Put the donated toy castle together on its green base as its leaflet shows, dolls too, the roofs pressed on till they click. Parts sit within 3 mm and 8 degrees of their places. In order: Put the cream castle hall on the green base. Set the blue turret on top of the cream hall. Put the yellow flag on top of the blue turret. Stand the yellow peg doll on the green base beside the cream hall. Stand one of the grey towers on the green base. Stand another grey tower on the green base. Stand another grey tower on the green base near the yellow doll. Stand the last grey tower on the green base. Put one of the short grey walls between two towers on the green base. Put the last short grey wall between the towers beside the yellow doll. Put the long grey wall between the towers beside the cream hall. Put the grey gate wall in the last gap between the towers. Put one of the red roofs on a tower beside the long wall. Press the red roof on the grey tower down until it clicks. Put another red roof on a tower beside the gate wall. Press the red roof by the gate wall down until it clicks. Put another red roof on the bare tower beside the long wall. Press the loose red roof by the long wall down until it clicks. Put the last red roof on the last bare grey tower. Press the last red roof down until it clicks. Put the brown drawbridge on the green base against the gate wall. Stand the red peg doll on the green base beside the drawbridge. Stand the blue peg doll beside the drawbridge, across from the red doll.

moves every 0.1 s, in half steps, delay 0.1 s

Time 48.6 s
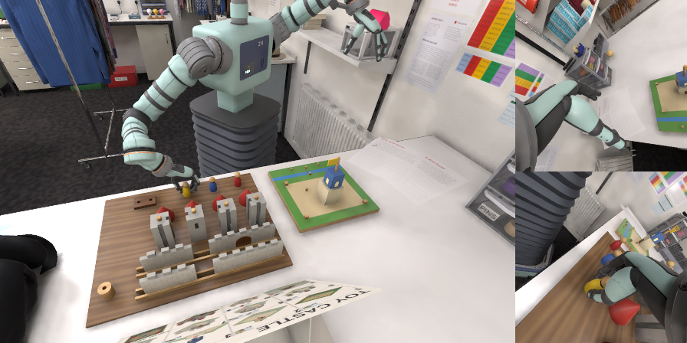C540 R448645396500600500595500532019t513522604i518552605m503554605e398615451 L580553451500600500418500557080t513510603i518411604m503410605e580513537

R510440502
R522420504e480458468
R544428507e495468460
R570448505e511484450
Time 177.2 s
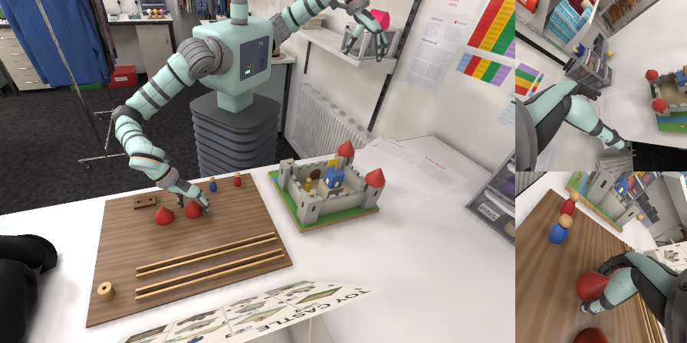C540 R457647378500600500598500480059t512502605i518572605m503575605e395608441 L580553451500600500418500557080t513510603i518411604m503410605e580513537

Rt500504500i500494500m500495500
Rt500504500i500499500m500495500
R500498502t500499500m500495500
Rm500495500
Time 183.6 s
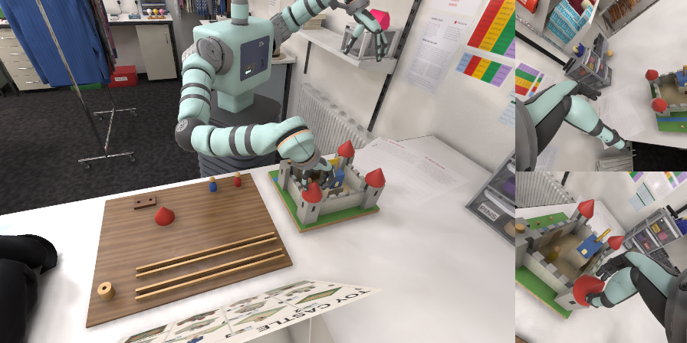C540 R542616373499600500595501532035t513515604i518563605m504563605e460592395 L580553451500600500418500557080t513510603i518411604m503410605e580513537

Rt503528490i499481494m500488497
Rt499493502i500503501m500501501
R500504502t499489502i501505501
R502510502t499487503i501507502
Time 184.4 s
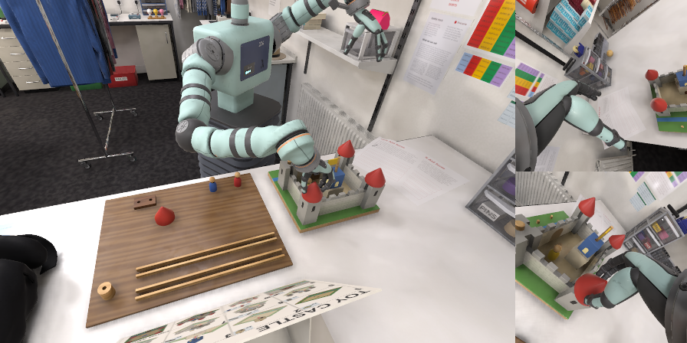C540 R542618373499600500595500532039t512511605i517562605m503563605e460593395 L580553451500600500418500557080t513510603i518411604m503410605e580513537

R498526502t501513498i500496499m500496499
R498528500502498500500t501515498
Ri500494499
hold
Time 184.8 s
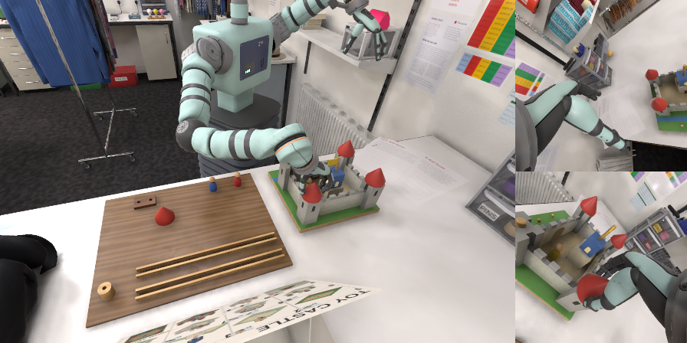C540 R542619373501600500595499533043t512508604i518564605m503565605e460594396 L580553452500600500418500557080t513510603i518411604m503410605e580513537

R498522500500500502500
hold
hold
R498514498t501512500i500495500m501496500
R498506498t500504500i500498500m500499500
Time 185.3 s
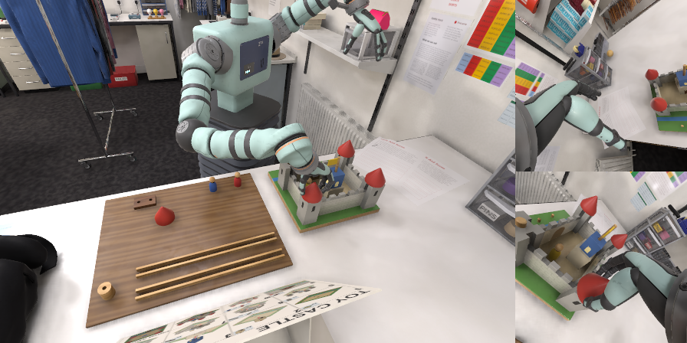C540 R542620373500600500595500532043t512508604i518564605m503565605e460594396 L580553451500600500418500557080t513510603i518411604m503410605e580513537

R498492500t500499500i500501500m500501500
R498474500t500498500i500501500
R496442502500502500500t500497500i500502500m500502500
R488418506500504500500t500495500i500507500m500507500
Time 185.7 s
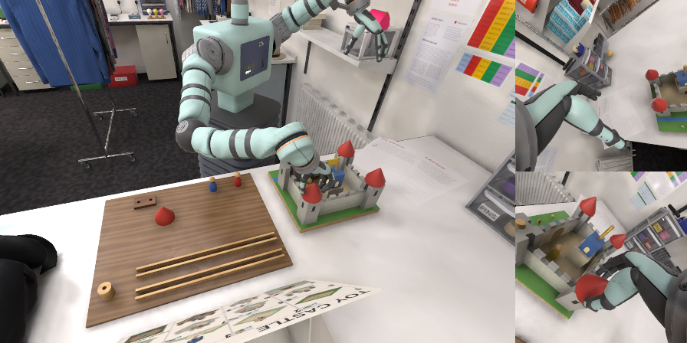C540 R542617372499600500595500532045t512508604i518565605m503566605e460593395 L581553450500600500418500557080t513510603i518411604m503410605e580513537

R466428508500508500500t500491500i500513500m500512500e474468490
R442454505500514500500t500487500i499516500m500515500e446484497
R418486501500516500500t500491500e418498507
R402514501500518500500t500497500
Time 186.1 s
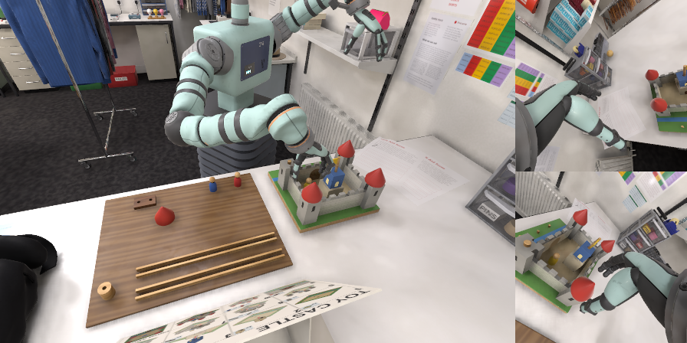C540 R535604373500600500597500526067t512498605i518578606m503577606e452586393 L580553451500600500418500557080t513510603i518411604m503410605e580513538

R394528501502520500500i500502500
R394530501502520500500
R394528501500518500500e401508543
R394528503500518502500e409514549
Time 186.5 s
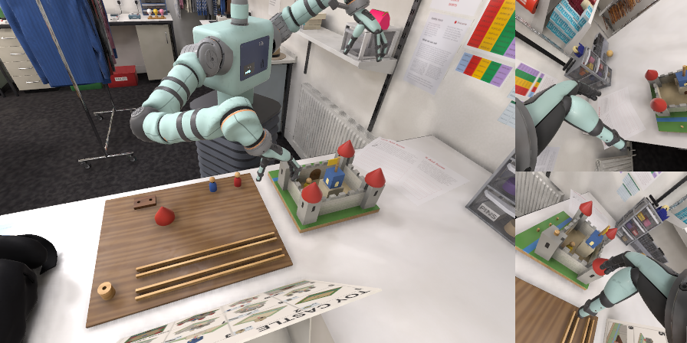C540 R513609372501600500599499512076t512495605i518584605m503583605e429587399 L580553450500600500418500557080t513510603i518411604m503410605e580513537

R394530502500520502500e417518555
R394532500500520502500e423522561
R392530500502520502500e431524565
R392532500502520502500
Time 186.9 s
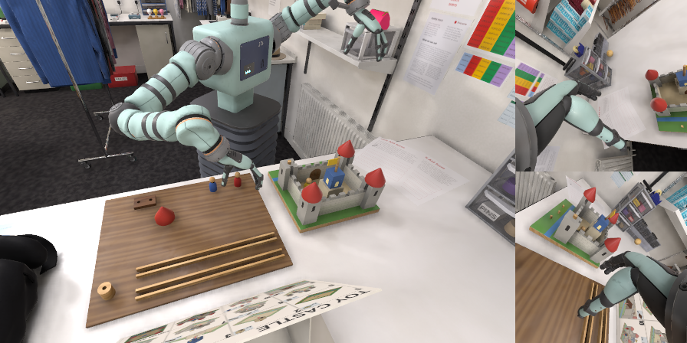C540 R490616372501600500600499497076t512495605i518584605m503583605e410591411 L580553451500600500418500557080t513510603i518411604m503410605e580513537

R392530500500520502500
R392530500500520502500
R392530500500520502500
R392530500500520502500
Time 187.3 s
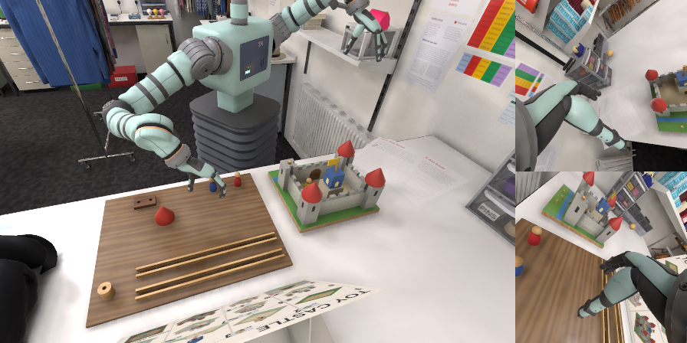C540 R467623372501600500598499482076t512495605i518584605m503583605e397596427 L580553451500600500418500557080t513510603i518411604m503410605e580513537

R396532501500520502500e475524564
R402532501500518502500
R418532501500514502500
R440530503500510502500
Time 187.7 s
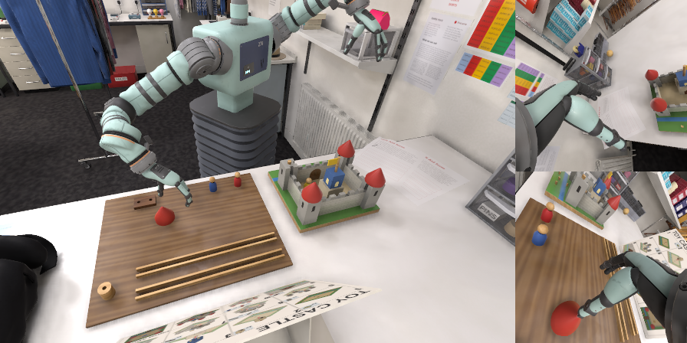C540 R445630371501600500595499468076t512495605i518584605m503583605e392601440 L580553451500600500418500557080t513510603i518411604m503410605e580513537

R468526502500506502500
R490520502
R500510502
hold
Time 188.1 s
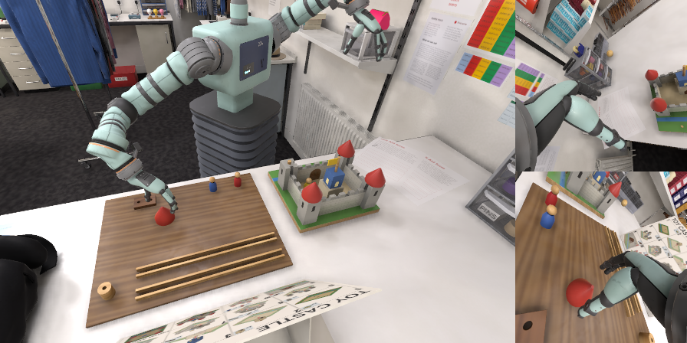C540 R437636371501600500593499464076t512495605i518584605m503583605e391604445 L580553451500600500418500557080t513510603i518411604m503410605e580513537

hold
hold
R498510504t500504500i500495500m501495500
R500524504
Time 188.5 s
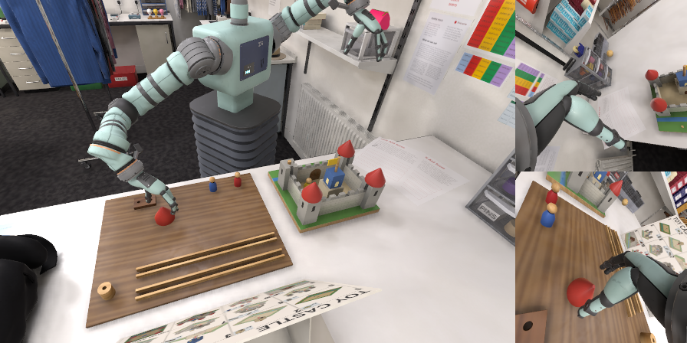C540 R437637371500600500593500464076t512495605i518584606m503583605e391604445 L580553451500600500418500557080t513510603i518411604m503410605e580513537

R502538502t500504500m500495500
R500546502t500503500i500496500m500495500
R500536502t500503500i500496500m500495500e518528508
R502522502t500503500i500496500m500495500
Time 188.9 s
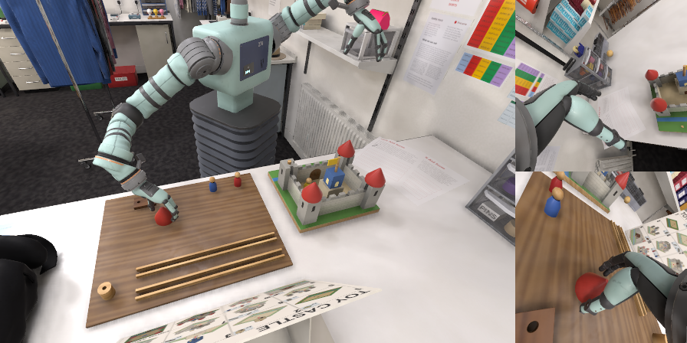C540 R437646371500600501593500464064t512500605i517577606m503576605e394608446 L580553451500600500418500557080t513510603i518411604m503410605e580513537

Rt500503500i500496500m500495500
R500500504t500503500i500496500m500495500
Rt500503500i500496500m500495500
R500496502498500500500t500503500i500496500m500495500
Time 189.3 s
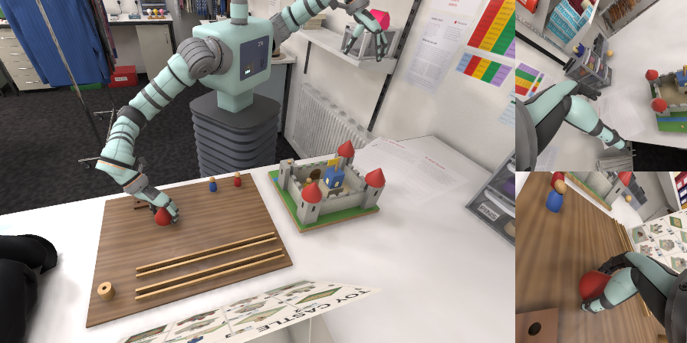C540 R437648371500600500593500464055t512504605i517572606m504570605e395611447 L580553451500600500418500557080t513510603i518411604m503410605e580513537

Rt500503500i500496500m500499500
R500496502t500498500i500496500
Rt500499500i501500500m500499500
Rt500504500i500498500m500497500
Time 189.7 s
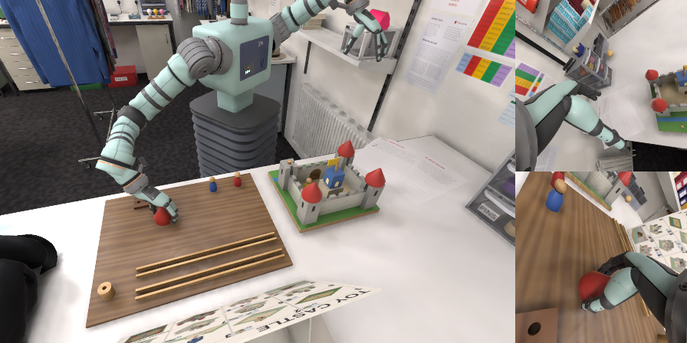C540 R437648371500600500593500464053t513503605i517569606m504568606e396611447 L580553451500600500418500557080t513510603i518411604m503410605e580513537

Rt501510500i500496499m500496499
Rt501512500i500494499m500496499
R500494502
R500484502t500511499i500493499m500495499
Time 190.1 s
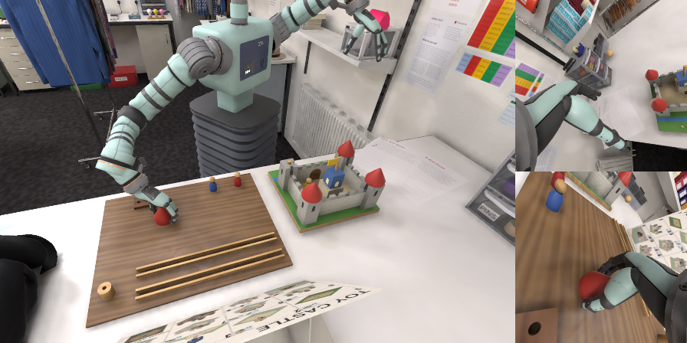C540 R437648371500600500593500464050t513505605i518568605m503567605e396611447 L580553451500600500418500557080t513510603i518411604m503410605e580513537

R504472504
R526460514500494500500i499494500
R552454525500490500500
R574456533500484500500
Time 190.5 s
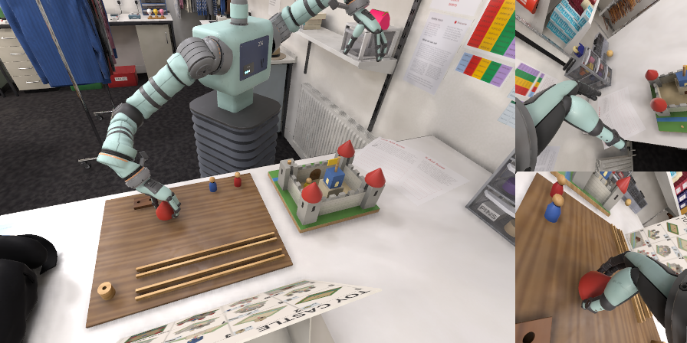C540 R441642373500600500594500467050t513505604i518567605m503567605e394608446 L580553451500600500418500557080t513510603i518411604m503410605e580513537

R589460537500480500500e504490472
R595462539500480500500e510494466
R595462539502480498500e515492458
R595462539502478498500
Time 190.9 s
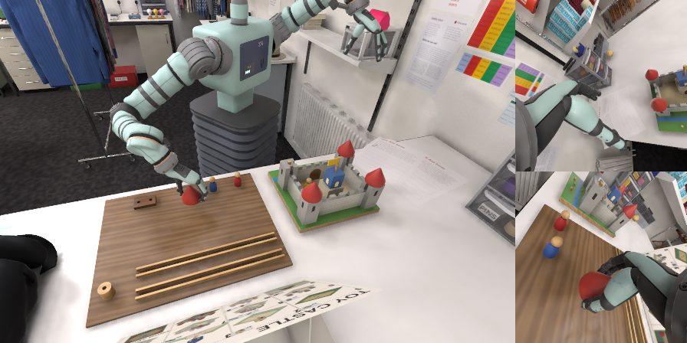C540 R460634380499600499598501480050t513505604i517567605m503567605e394606441 L580553451500600500418500557080t513510603i518411604m503410605e580513537

R595462539500478498500
R595462541500480498500
R595462541500480498500e539486439
R595462541500478498500e547486435
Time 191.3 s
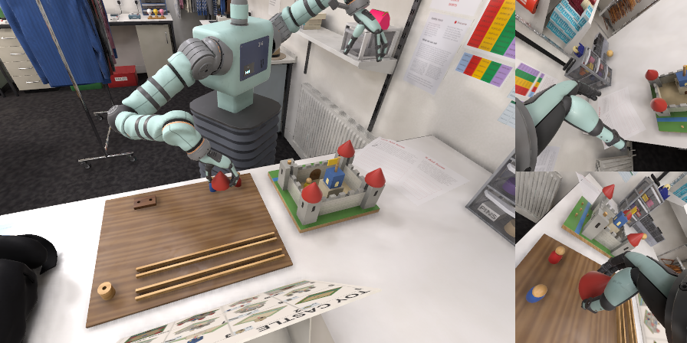C540 R481626389499600499600501495050t513505604i517567605m503567605e399601428 L580553451500600500418500557080t513510603i518411604m503410605e580513537

R595462541500478498500e553480433
R595462541502480498500e559480433
R593462539502480498500e571478433
R593462539500478498500e579480437
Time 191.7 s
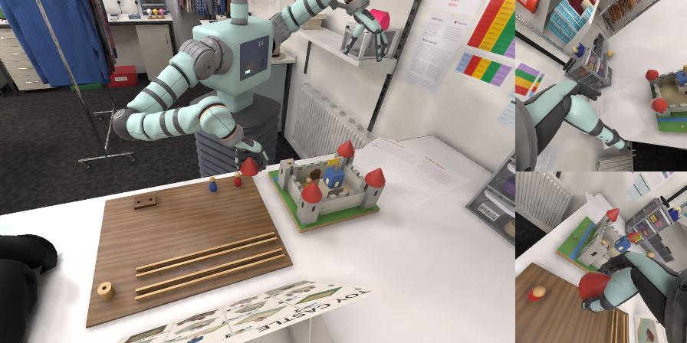C540 R499620396499600500600501509050t513505604i517567605m503567605e411597413 L580553451500600500418500557080t513510603i518411604m503410605e580513537

R595460539500480496500e587484443
R593464539500480496500e593488451
R585476537500482498500e591498463
R566496531500486498500t499511500e572516483
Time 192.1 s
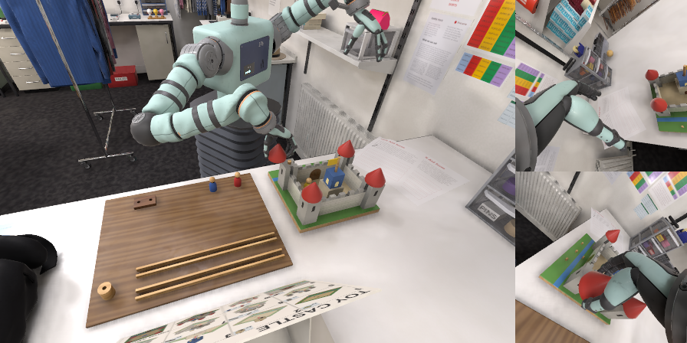C540 R522612405500600499596501526050t513505604i517567605m503567605e429592400 L580553451500600500418500557080t513510603i518411604m503410605e580513537

R544516523500490496500
R522522512
R504518506500498498500
R498510504
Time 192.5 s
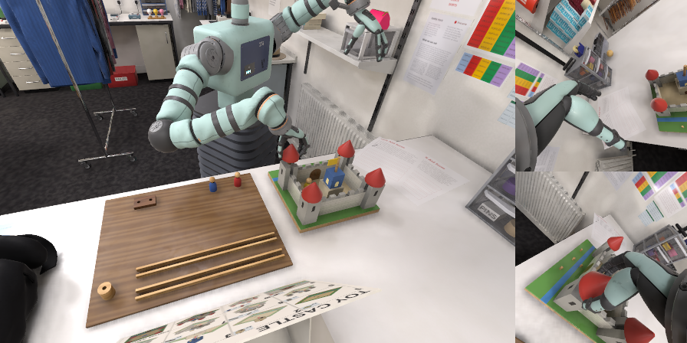C540 R530616408501600500595500532050t512505604i517567605m503567605e440596399 L580553451500600500418500557080t513510603i518411604m503410605e580513537

hold
hold
R502496502
hold
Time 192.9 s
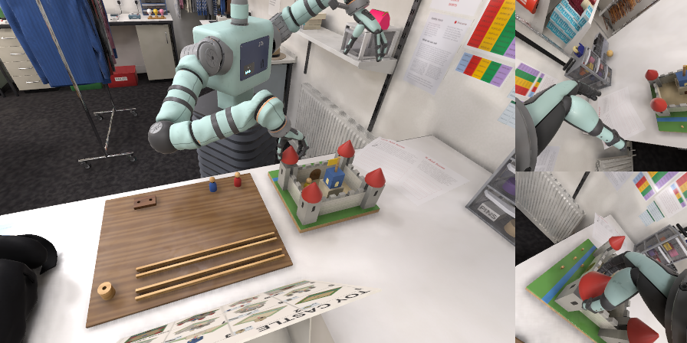C540 R530617409501600500595499533050t512505604i517567605m503567605e440598399 L580553451500600500418500557080t513510603i518411604m503410605e580513537

R500500502502500502500
R500502502504500502500
R500504502
R500506504
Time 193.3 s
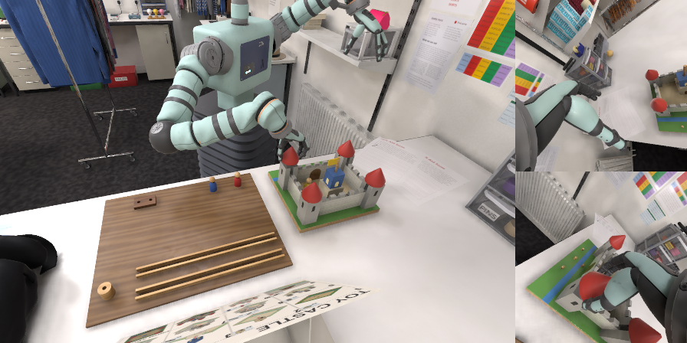C540 R530618408500600502595500533050t512505604i517567605m503567605e440598399 L580553451500600500418500557080t513510603i518411604m503410605e580513537

R500508504
R498508504
R498508504
R500506502
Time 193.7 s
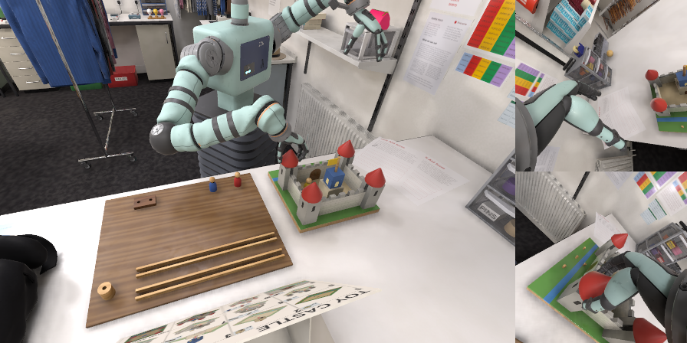C540 R530621408500600502595499532050t512505604i517567605m503567605e440599400 L580553451500600500418500557080t513510603i518411604m503410605e580513537

R500502502
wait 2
R500498502t501508500i500495499m500496499
R500496502t500503500i500498500m500499500
Rt500499500i500501500m500501500
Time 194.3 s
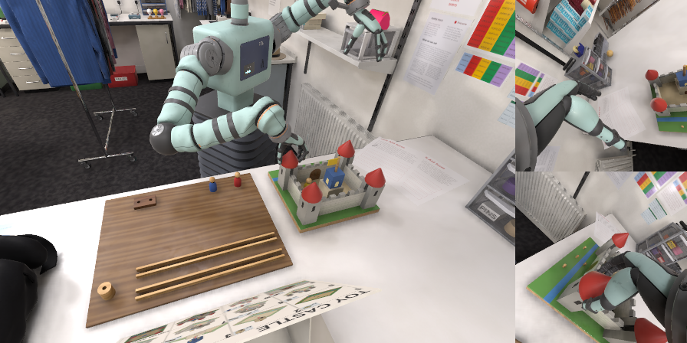C540 R530621408500600502595499533050t512505604i518567605m503567605e440600400 L580553451500600500418500557080t513510603i518411604m503410605e580513537

R498496504i500502500m500502500
R498492504t500498500i500502500m500502500
R500490504t500498500i500503500m500503500
R500492504t500496500i500506500m500506500
Rt500498500i500506500m500507500
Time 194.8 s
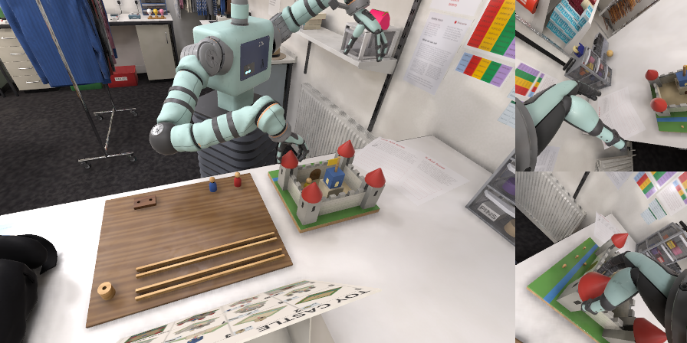C540 R530620408500600502595499532055t512502604i518570605m503570605e440599400 L580553451500600500418500557080t513510603i518411604m503410605e580513537

Rt500501500
R500496502t501502500
R500494502t501503500i500497500m500497500
R498484502t501507500i500491500m500491500
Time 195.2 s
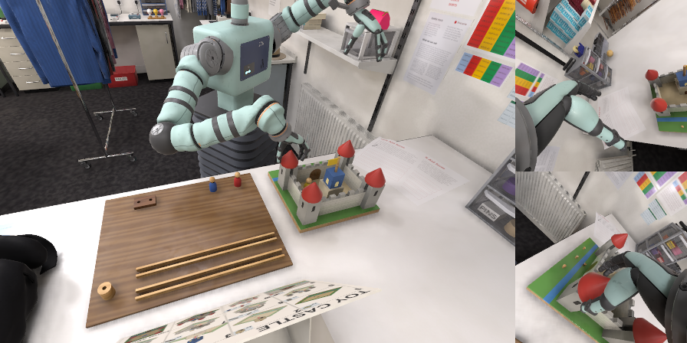C540 R530620408500600502595499533062t512502604i518576605m503576605e440599400 L580553451500600500418500557080t513510603i518411604m503410605e580513537

R496474502500500502500t500512500i500488500m500488500
R496472502t500512500i500489500m500488500
R498478502t500510500i500495500m500495500
R500484502t500503500i500497500m500496500
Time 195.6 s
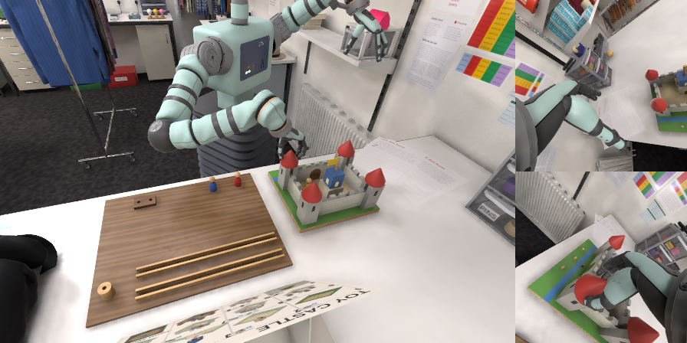C540 R530616408499600502595500532040t513512605i518564605m503564605e440596398 L580553451500600500418500557080t513510603i518411604m503410605e580513537

R500488502t500503500i500498500
Ri500497500
Rt500508499i500493499m500496499
R498502504t500501500i500501500m501500500
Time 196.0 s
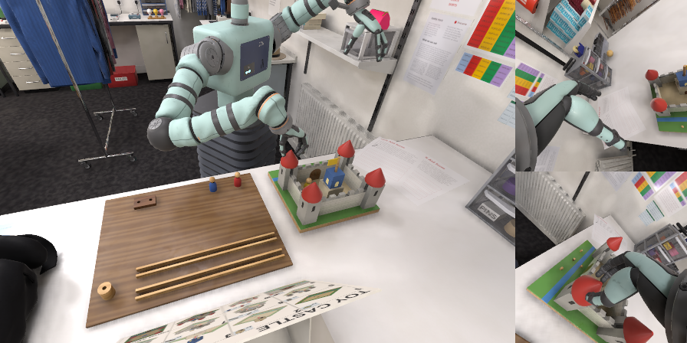C540 R530614408499600502595500533031t513517605i518560605m503561605e441594398 L580553451500600500418500557080t513510603i518411604m503410605e580513537

R498506504i500502500m500501500e502516506
R500512504e502520508
R500518504
R500522502
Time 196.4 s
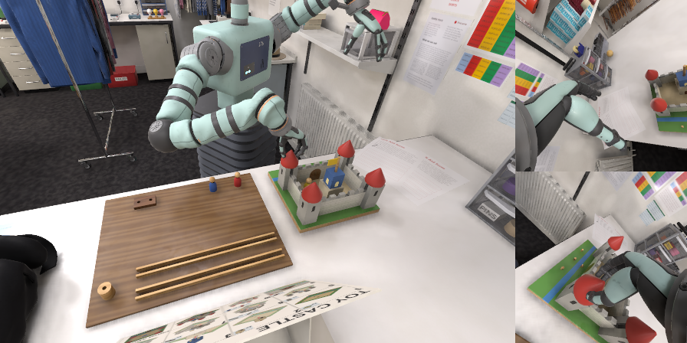C540 R530616408499600502595500532031t513518605i518560605m503561605e441596399 L580553451500600500418500557080t513510603i518411604m503410605e580513537

R500526502
R498528500m501499500
R498528500t501511498i500494499m501496499
R498524498
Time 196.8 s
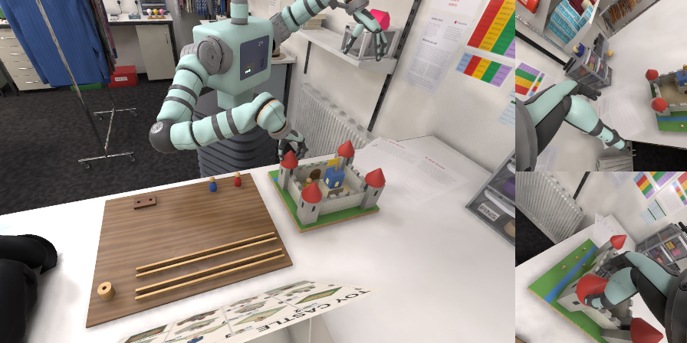C540 R530619409500600502595500533041t512511605i518563605m503565605e440598400 L580553451500600500418500557080t513510603i518411604m503410605e580513537

Rt501514499
R498520498
hold
R498518498t501511500i499495500m500496500
R498512498t500504500i500498500m500499500
R498504498t500499500i500501500m500501500
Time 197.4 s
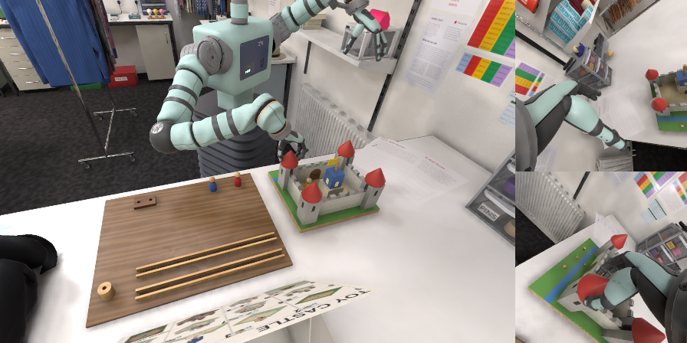C540 R530619409500600502595500532043t512510605i518564605m503566605e440599400 L580553451500600500418500557080t513510603i518411604m503410605e580513537

R498490498i500501500m500501500
R498474500t500498500i500502500m500502500
R498452502t500497500i500502500m500503500
R498438504t500494500i500508500m500506500
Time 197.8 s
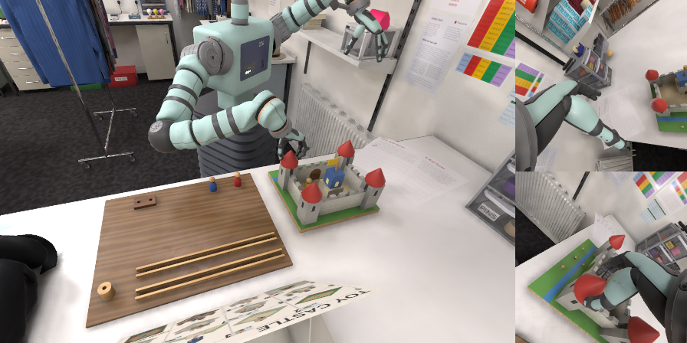C540 R530617408499600502595500532045t513509604i518565605m503567605e440596399 L581553450500600500418500557080t513510603i518411604m503410605e580513537

R498446506t500491500i500512500m500510500e508474488
R500466506t500494500i499510500
R500482504
hold
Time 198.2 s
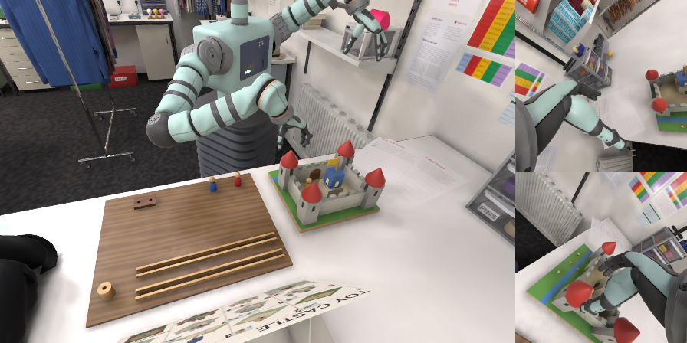C540 R530607408499600502595500532063t512501605i518577605m503576605e442590396 L580553451500600500418500557080t513510603i518411604m503410605e580513537

hold
R500498502
B499501500
B493506500
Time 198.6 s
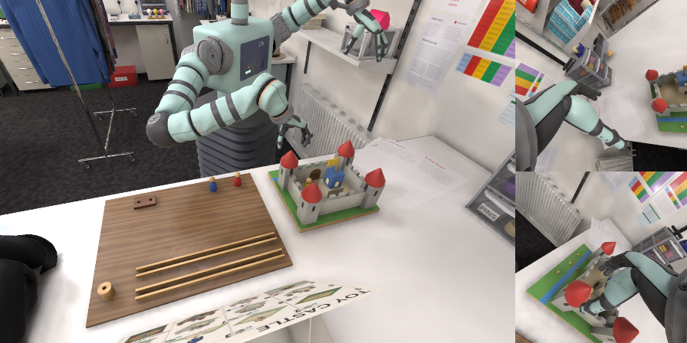C540 R530606408499600502595500533066t512500604i518578605m503578605e442590396 L580553450500600500418500557080t513510603i518411604m503410605e580513537

B481514500
B469522500
B463528500
B462529499
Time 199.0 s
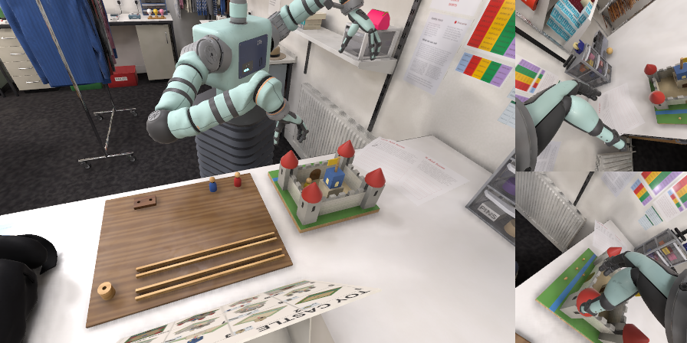C540 R528607415499600503595500533066t512500604i518578605m503578605e438589405 L578554457500600501418499557080t513510603i518411604m503410605e577512547

B467525499
B477516500
hold
hold
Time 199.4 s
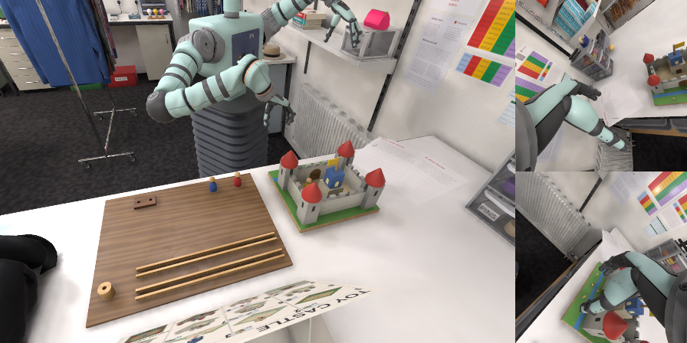C540 R520605438499600501595500532066t512500604i518578605m503578605e433590421 L571552481500600499418501558080t513510603i518411604m503410605e571513562

hold
hold
hold
hold
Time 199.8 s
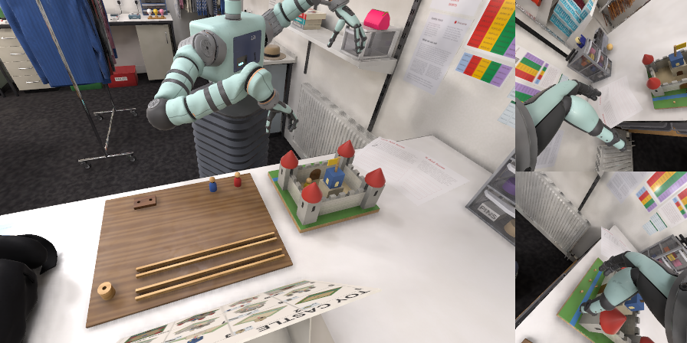C540 R522607431499600503595500532066t512500604i518578605m503578605e433590421 L573554473500600501418499558080t513510603i518411604m503410605e571513562

hold
hold
hold
hold
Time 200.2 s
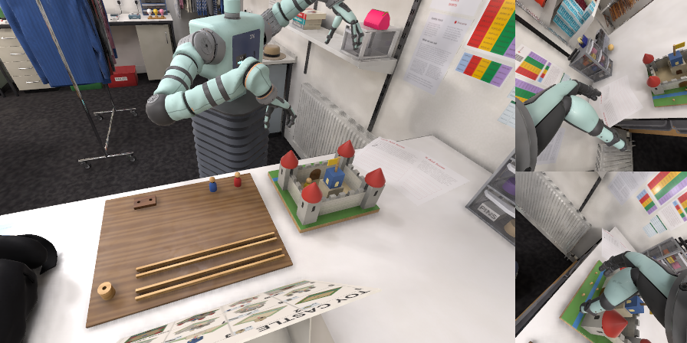C540 R521606435499600502595500532066t512500604i518578605m503578605e433590422 L571553477500600500418500558080t513510603i518411604m503410605e571513563

R496492498
R486482502500502500500
R464488496498510500500
R440500481496520500500
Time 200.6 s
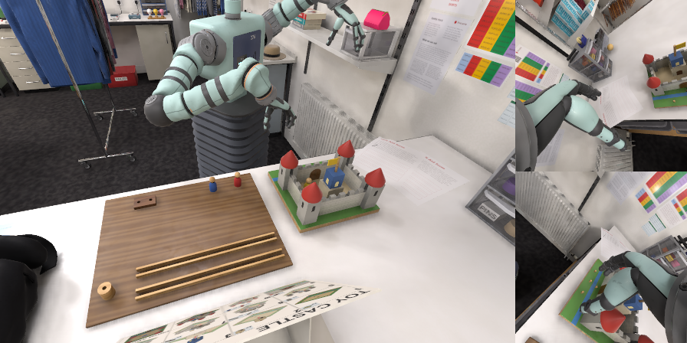C540 R519605432499600502595500531066t512500604i518578605m503578605e432588421 L572553476500600500418500558080t513510603i518411604m503410605e571513563

R424512471496530500500e416496529
R418520463494536502500e410504539
R416524461494536502500e417504545
R418524463494536502500e421512551
